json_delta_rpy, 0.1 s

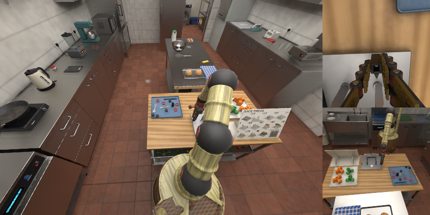R 444 -395 894, 0 0 -100, 91 -40 0, 20. Base. Camera 46 153 1793, 57 -26 -78, -42 -91 0

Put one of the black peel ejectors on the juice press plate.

{"arm": {"rotation": {"roll": -0.2, "pitch": 0.1, "yaw": 0.0}, "grip": 0.27}}
